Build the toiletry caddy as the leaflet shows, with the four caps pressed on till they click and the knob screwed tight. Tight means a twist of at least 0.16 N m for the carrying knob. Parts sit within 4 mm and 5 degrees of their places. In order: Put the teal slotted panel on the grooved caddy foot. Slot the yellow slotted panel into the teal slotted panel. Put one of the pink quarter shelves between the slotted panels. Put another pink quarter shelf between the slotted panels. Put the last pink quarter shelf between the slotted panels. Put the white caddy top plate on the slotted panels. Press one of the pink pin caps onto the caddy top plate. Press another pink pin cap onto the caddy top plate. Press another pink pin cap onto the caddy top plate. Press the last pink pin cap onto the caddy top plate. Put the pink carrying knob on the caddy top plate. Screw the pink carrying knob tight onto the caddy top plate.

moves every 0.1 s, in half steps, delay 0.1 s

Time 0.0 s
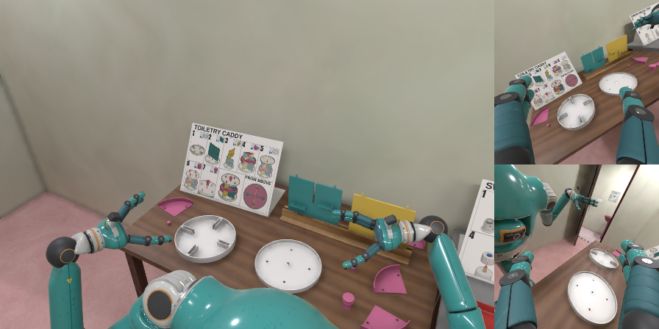C533 R556679435401511499495466594126t500425646i512574647m488574647e623715374 L426669446572515568559539429126t500575645i512426647m488426647e390725372

hold
R500494500 L500494500
R499480498e491488503 L499482498e503492516
R499462498502500499500e484472503 L499466498502500499500e506484525
R499450498e484456503 L497452499e504470526
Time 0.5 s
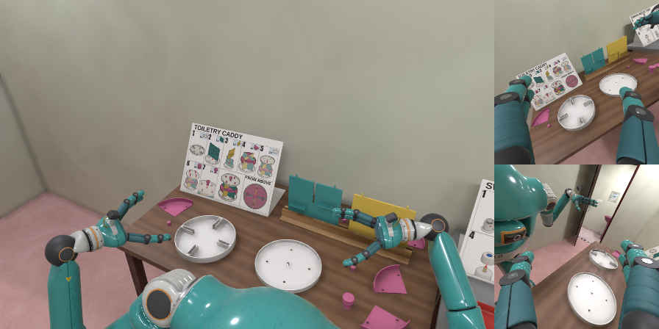C533 R556676435401511499495465594126t500425646i512574647m488574647e622714375 L426665445572515568559539429126t500575645i512426647m488426647e390725373

R499444498502500499500e486450503 L499444498502500499500e496460525
R499444498e486448503 L499446496e497458522
R500454500e487450498 L499454498e501464516
R497454499e485448494 L497456499e503464514
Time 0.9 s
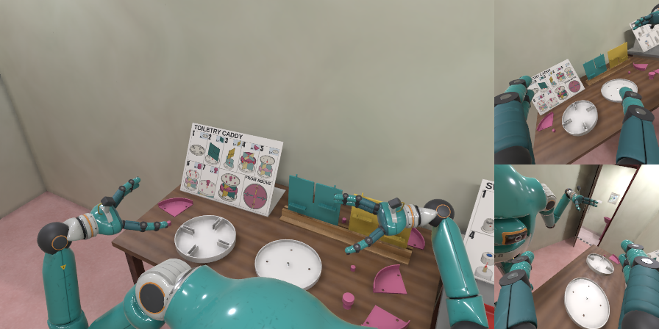C533 R556664434401512499495464593126t500425646i512574647m488574647e619704375 L426654445572513568559540430126t500575645i512426647m488426647e390717379

R497456499502500499500e485448492 L497456499500500500500e504464511
R499456498e481446494 L499456498e502462512
R500462500e478448490 L500458500500498500500e501464510
R501470502497500499500e475450489 L501466502e503466509
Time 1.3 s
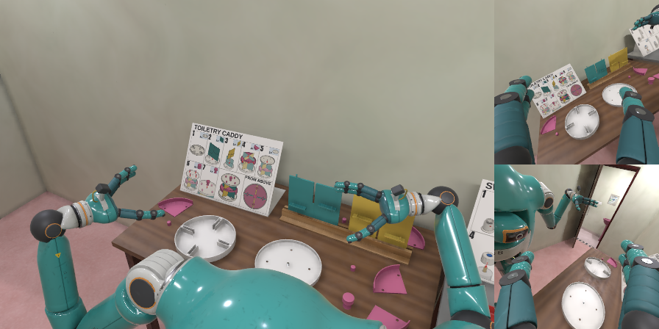C533 R556653434401512499495463593126t500425646i512574647m488574647e616692374 L426644445572513568559540430126t500575645i512426647m488426647e390708382

R501484504496500499500e470458487 L501478504496500501500e506472506
R501502504494500502500e475480489 L502494506e505484503
R501510504e488498496 L502504506497500503500
hold
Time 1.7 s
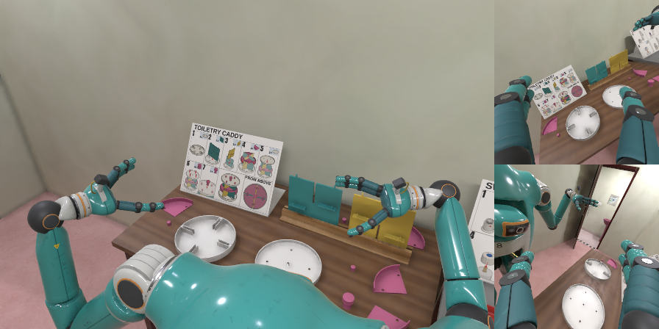C533 R556651435401511499495466594126t500425646i512574647m488574647e610683372 L426641446572515567558539429126t500575645i512426647m488426647e391702384

hold
hold
hold
E494513
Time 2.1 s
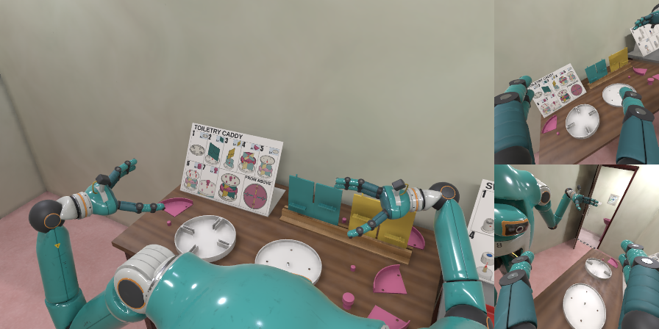C533 R556652435401511499495466594126t500425646i512574647m488574647e610685372 L426641446572516567558539429126t500575645i512426647m488426647e391702383

E484535
E476555
E475557
E482540
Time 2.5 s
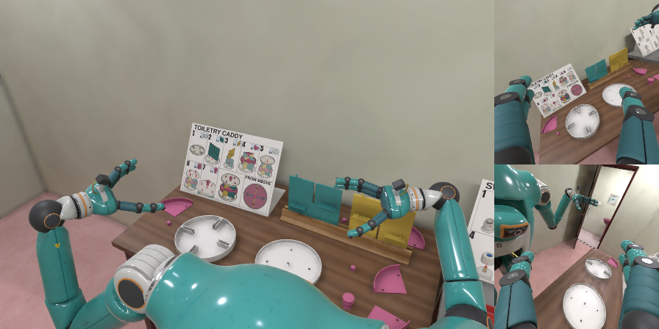C533 R556652435401511499495466594126t500425646i512574647m488574647e610684372 L426641446572516567558539429126t500575645i512426647m488426647e391702383

hold
hold
hold
hold
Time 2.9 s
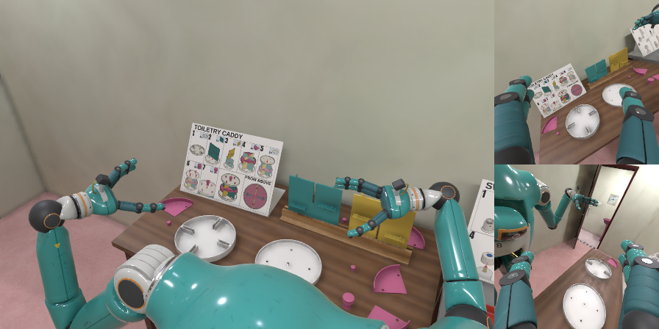C533 R556652435401511499495466594126t500425646i512574647m488574647e610684372 L426641446572516568558539429126t500575645i512426647m488426647e391702383

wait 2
R515504495496504486500t500505500i500495500m500495500 L511498506499504498500t500495500i500505500m500505500
R531510490492508468500t500512500i500488500m500488500 L524496513497508499500t500488500i500512500m500512500
R539512489494512443500 L543494522496516502500t500488500i500512500m500512500
R541512488495518423500t500510499i500490499m500490499 L563494530494522505500t500490500i500511500m500511500
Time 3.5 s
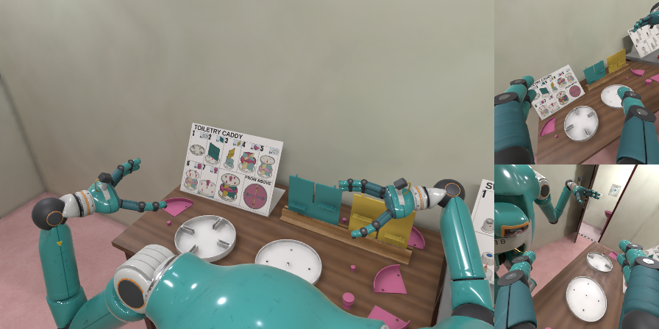C533 R559653434403522502495469595121t500430646i512568647m488568647e614681370 L429641447574516565556538427121t500570646i512432647m488432647e391702385

R538510487497524413500t500507500i500489500m500489500 L584492538490530507500t500493500i500511500m500511500
R533510487499528412500t500506500i500489500m500489500 L603494541485534511500t500495500i500511500m500511500
R533510487501532411500t500506500i500488500m500488500e540388486 L615496539484534518500t500495500i500511500m500511500
R536514488504534414500t500506500i500489500m500489500e534378482 L619502533485532525500t500494500i500511500m500511500
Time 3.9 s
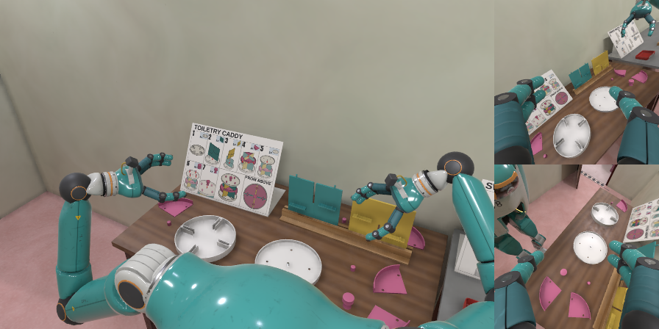C533 R568657431434574514494476597096t500441646i512554647m488554647e624661368 L447640455585525546537535414096t500559646i512446647m488446647e387693399

R542518485507540420500t500507500i500488500m500488500e521384479 L621510528485528534500t500492500i500511500m500511500
R547524483508546428500t500508500i500488500m500488500e510406484 L615520524484520541500t500492500i500511500m500511500
R553524482506544455500t500509500i500488500m500488500e511450477 L586528524486508542500t500491500i500512500m500512500
R556528483504540485500t500509500i500488500m500488500e517492466 L556536525488500541500t500491500i500512500m500512500
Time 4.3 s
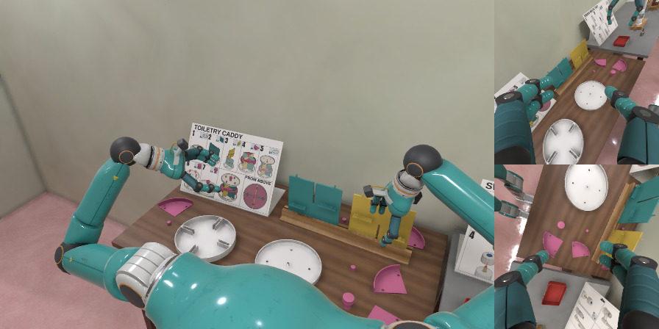C533 R578662429494596529509472595074t500449646i512541647m488541647e629637364 L473642461583550524510529405075t500551646i512458647m488458647e384670419

R557524485504538498500t500509500i500495500m500495500 L540534525492496539500t500491500i500512500m500512500e510396541
R563528484501540506500t500509500i500495500m500495500 L529536529493492541500t500491500i500512500m500512500e525406544
R581536480498548523500t500511500i500496500m500496500 L500544547494478549500t500489500i500506500m500506500e529412539
R601544475495554542500t500504500i500499500m500499500 L467550562495464555500t500488500i500505500m500505500e536434539
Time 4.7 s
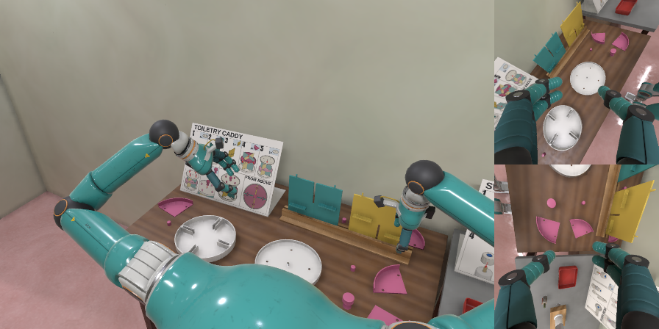C533 R591668425508595530536469588054t500460646i512531647m488531647e633637355 L482651466563575520503523403051t500540646i512472647m488472647e387646430

R608546472494552554500t500507499i500492499m500492499 L435542563497458550500t500487500e526454523
R606546473493548556500t500503500i500499500m500499500e514528406 L415532559498456543500t500494498i500506498m500506498
R587538477496538539500t500507499i500495499m500495499 L412520548500460533500t500497500i500501500m500501500
R566530480499528518500t500503500i500502500m500502500 L423512534502468523500t500497500
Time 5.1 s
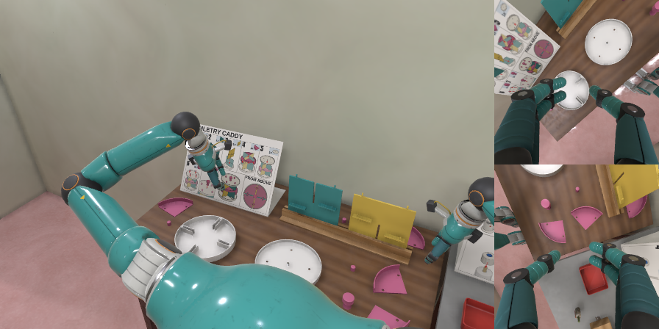C533 R613678420484595526573494568041t500468645i512526646m488526646e638642334 L469661480524593529522524406032t500527646i512477647m488477647e392635435

R542520487500520504500 L442508522502478514500
R525510493500512500500 L463504511502486508500t500498500i500499500m500499500
R512506497 L475502507501490506500
L481502507500492504500
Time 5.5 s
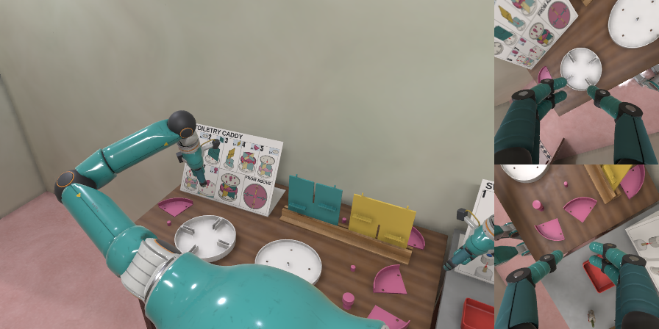C533 R623682417480594529583501555039t500471645i512527646m488527646e638643327 L456663485507594533535529411029t500524646i512478647m488478647e390632432

R500500500501500497500
L496500500
R500500500
hold
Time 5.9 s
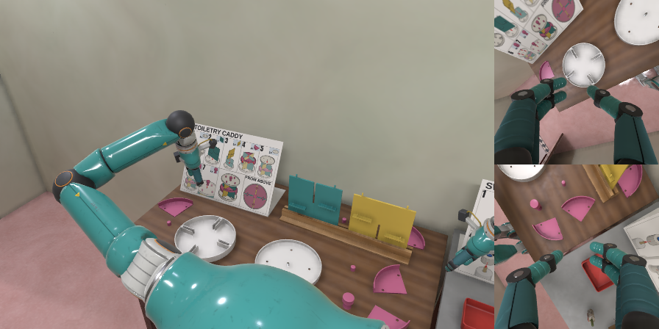C533 R624682417481594529584500555040t500471645i512528646m488528646e638643326 L453663486504594533538529412030t500524646i512477647m488477647e389631431

hold
B505503507
B515509520
B526517536
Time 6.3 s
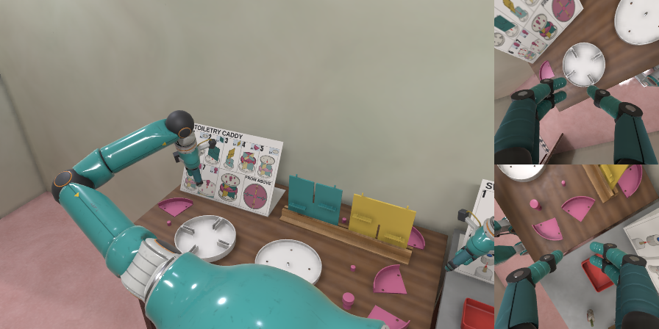C533 R623682418481594530583499555040t500471645i512528646m488528646e638643328 L452663486504594533538529412030t500524646i512477647m488477647e389631431

R498502510498500501500 B535524549
B543529559
B548533567
B550535571
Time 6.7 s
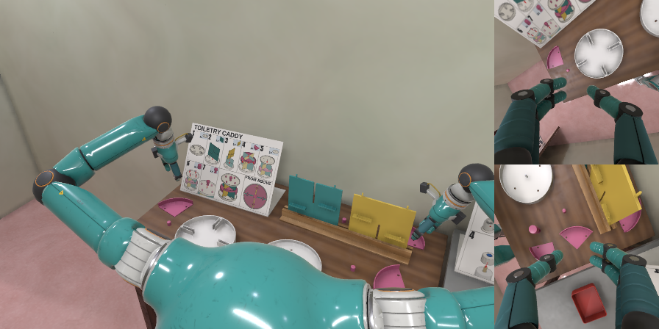C533 R609683451477594526575500566040t500471645i512528646m488528646e636643364 L431663495499594533550529419030t500524646i512477647m488477647e375631432

B550535571
B547533568
B542530561
L502498496 B536525551
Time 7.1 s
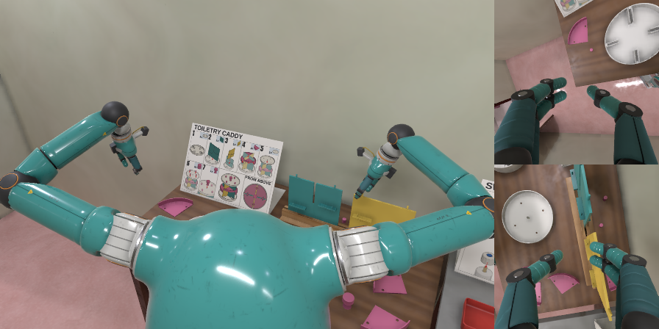C533 R579683498472594520559500580040t500471645i512528646m488528646e624643418 L395663503492594532566529431030t500524646i512477647m488477647e354631429

B527518537
B515510522
hold
hold
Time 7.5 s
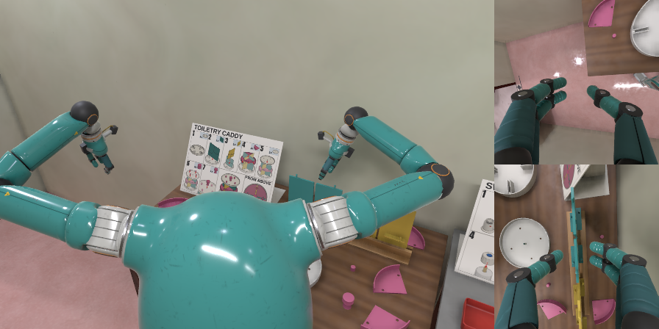C533 R557683521470594517549500587040t500471645i512528646m488528646e612643447 L374664505489594531574529439030t500524646i512477647m488477647e342631426

hold
hold
hold
hold
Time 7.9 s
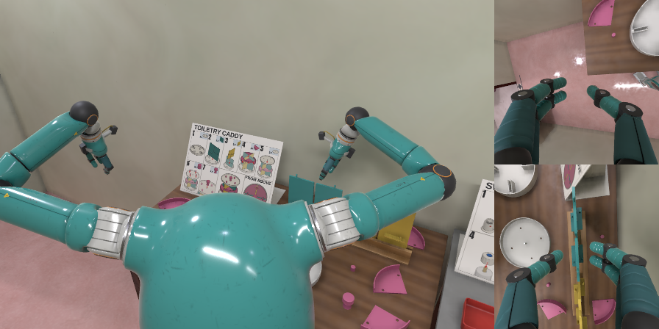C533 R558682519470594517549500587040t500471645i512528646m488528646e612643446 L375663503488594531574529439030t500524646i512477647m488477647e343631425

hold
R494522500
R486546503
R484556505500498500500
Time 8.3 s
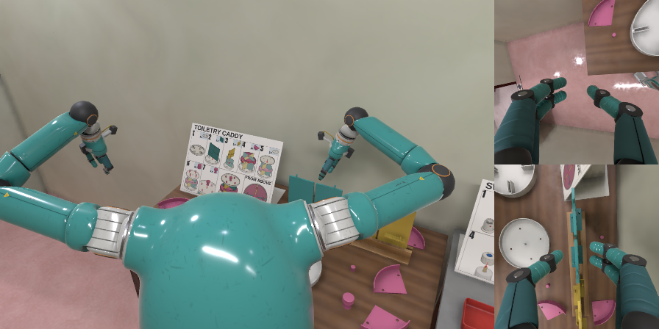C533 R557684520470594518549500587040t500471645i512528646m488528646e612644446 L375663503488594531574529439030t500524646i512477647m488477647e343631426

R486548507
R488542505
R488536507
R490532506
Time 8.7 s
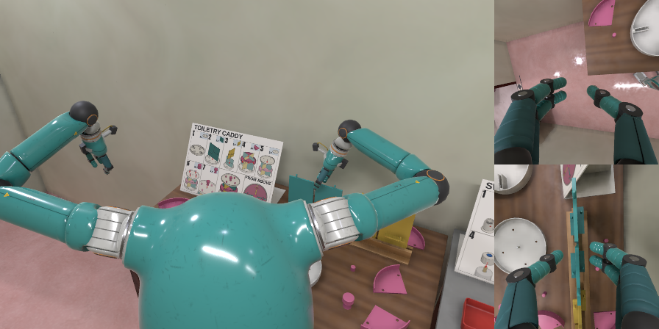C533 R554695521469594517548500587040t500471645i512528646m488528646e611649448 L375663503488594531574529439030t500524646i512477647m488477647e343631426

R490530506t500504500i500496500m500496500
R492526504t500505500i500495500m500495500
R494520504
R496512502t500503500
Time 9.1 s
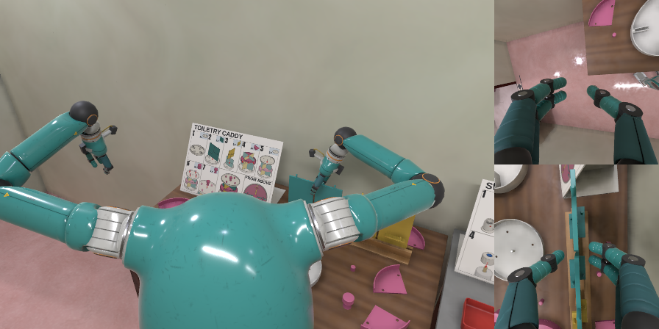C533 R552701523469594517549500587034t500474645i512525646m488525646e609653449 L375663503488594531574529439030t500524646i512477647m488477647e343631426

Rt500512497i500491498m500491498
Rt500504499i500497499m500497499
Rt500511497i500491498m500491498
Rt500501501i500498501m500498501
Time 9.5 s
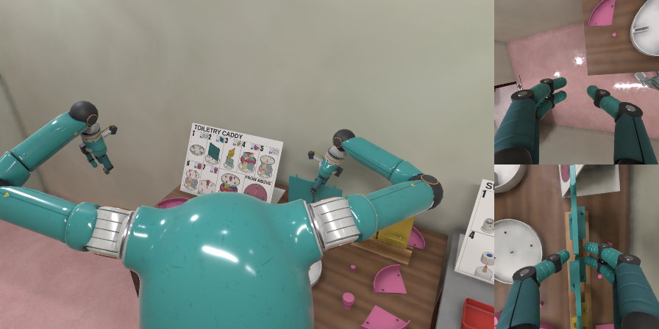C533 R551703523469594517549500587019t500482644i512519645m488519645e609654450 L375663503488594531574529439030t500524646i512477647m488477647e343631426

R500500500t500501502
Rt500500502i500499501m500499501
Rt500502501i500497501m500497501
Rt500504500i500496500m500496500
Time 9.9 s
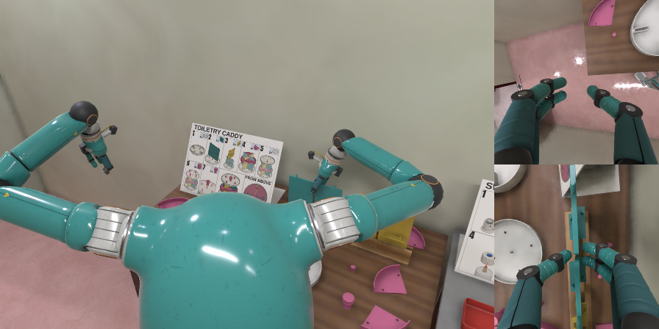C533 R551703523469594517549500587015t500484645i512516646m488516646e609654450 L375663503488594531574529439030t500524646i512477647m488477647e343631426

Rt500505500i500496500m500496500
Rt500505500i500495500m500495500
Rt500504500i500496500m500496500
Rt500504500i500495500m500495500
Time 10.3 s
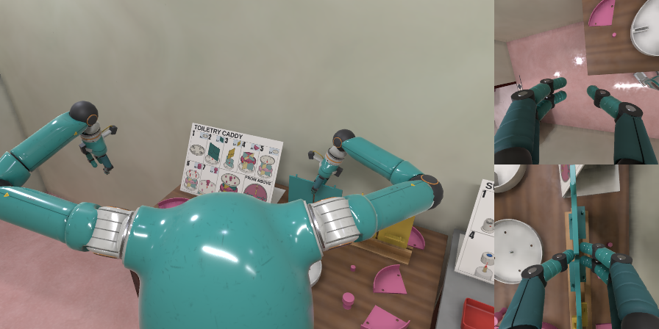C533 R551703523469594517549500587005t500489645i512511647m488511647e609654450 L375663503488594531574529439030t500524646i512477647m488477647e343631426

Rt500501500i500499500m500499500
Rt500512494i500491496m500491496
Rt500522487i500483491m500483491
Rt500528482i500478488m500478488
L500500500
hold
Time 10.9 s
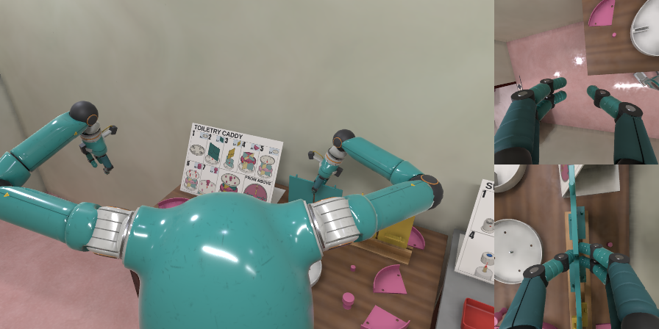C533 R551703523469594517549500587000t500492644i512509646m488509646e609654450 L375663503488594531574529439030t500524646i512477647m488477647e343631426

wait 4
R500496498
hold
R500498500
hold
R500496500
R500472500
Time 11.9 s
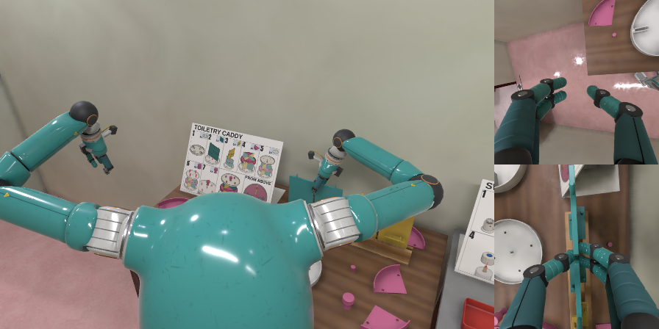C533 R551703523469594517549500587000t500492644i512509646m488509646e609654450 L375663503488594531574529439030t500524646i512477647m488477647e343631426

R496446500
R478422495
R454416490
R424434487
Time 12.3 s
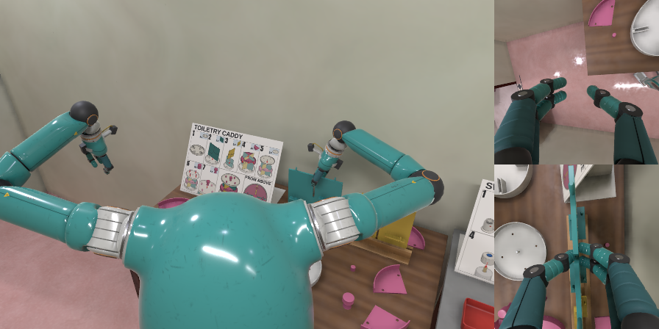C533 R549693522469594517549500587000t500492644i512508646m488509646e609650451 L375663503488594531574529439030t500524646i512477647m488477647e343631426

R401460482
R389478479
R387486479
R389494477
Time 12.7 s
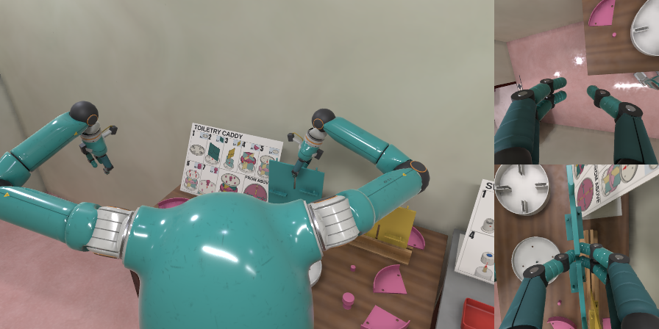C533 R530683519470594517549500587000t500493644i512508646m488509646e602649461 L375663504488594531574529439030t500524646i512477647m488477647e343631426

R389496477e438506557
R387498477e429502559
R387498477
R387498477
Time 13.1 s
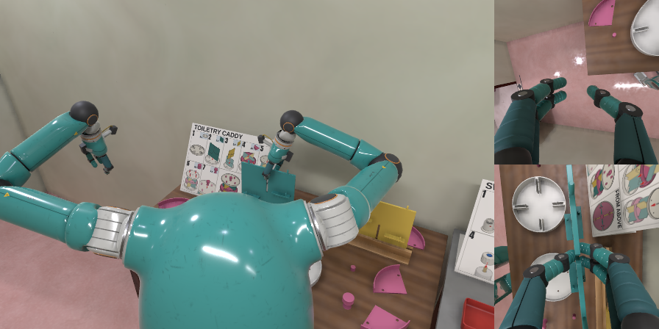C533 R506682514470594517549500587000t500493644i512508646m488509646e588651474 L375663503488594531574529439030t500524646i512477647m488477647e343631426

R387496479
R387498477
R387500477
R389506477
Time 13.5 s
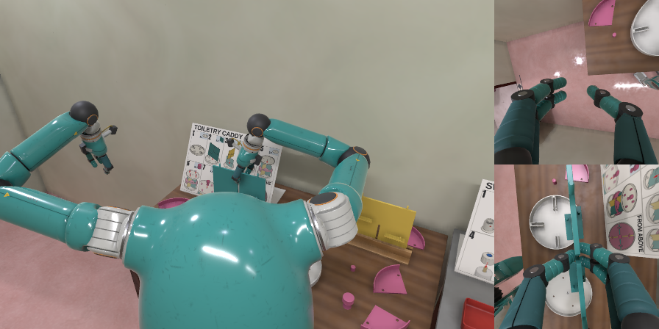C533 R481682509470594517549500587000t500493644i512508646m488509646e568651485 L375663503488594531574529439030t500524646i512477647m488477647e343631426

R393514478
R405528480
R421540485500498502500
R450540490
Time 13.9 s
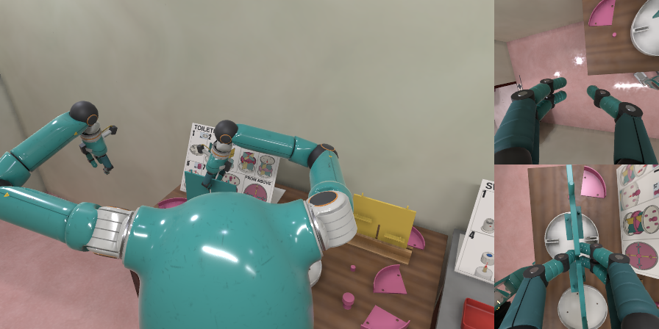C533 R458685505470594517549500587000t500493644i512508646m488509646e547653490 L374663503488594531574529439030t500524646i512477647m488477647e343631426

R480532495500500500500
R496518498t500525484m500478488
hold
hold
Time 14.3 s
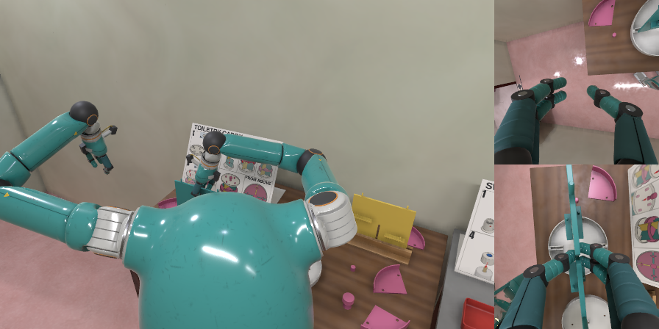C533 R451692503469594516548501588000t500493644i512508646m488509646e541656490 L375663503488594531574529439030t500524646i512477647m488477647e343631426

hold
hold
R500500500
R502500500
